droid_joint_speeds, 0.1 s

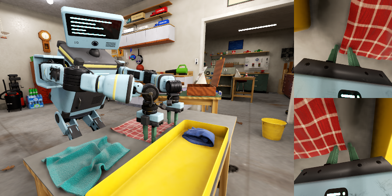R joints 118 12 -98 49 92 -80 -52, 663 -129 14, -2 0 -100, 100 0 -2, 30. L joints 115 8 -89 46 85 -84 -55, 667 107 14, -2 -1 -100, -100 4 2, 30. Torso joints 294. Base. Camera 983 -610 302, -56 81 -18, 83 56 -2

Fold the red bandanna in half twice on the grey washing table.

[-0.02, -0.02, 0.01, -0.05, -0.01, 0.01, -0.03, 0.73, -0.02, -0.02, 0.00, -0.04, -0.01, 0.02, -0.02, 0.73, 0.000, 0.000, 0.000, 0.00]
